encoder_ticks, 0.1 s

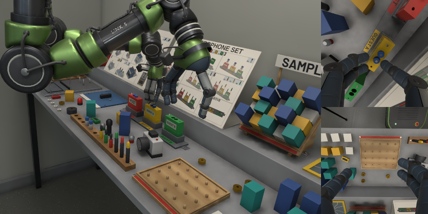R joints 24 -13 136 -34 -98 -133, 329 -399 272, 0 0 -100, -10 99 0, 83, tips 0 -50 145, 12 50 147, -12 50 147. L joints -31 14 80 -31 -75 -119, 537 0 122, -6 -3 -100, 89 45 -7, 20, tips 0 19 145, 12 -18 147, -12 -18 147. Torso joints 824. Base. Camera -111 -848 501, 59 73 -36, 79 -60 8
2320,1902,3591,1657,929,540,83,0,-50,145,12,50,147,-12,50,147,1694,2210,2960,1695,1190,694,20,0,19,145,12,-18,147,-12,-18,147,824,0,0,2048

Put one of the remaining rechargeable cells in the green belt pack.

2320,1901,3593,1657,929,540,83,0,-50,145,12,50,147,-12,50,147,1671,2121,3103,1694,1131,684,21,0,20,145,12,-19,147,-12,-18,147,824,0,0,2048
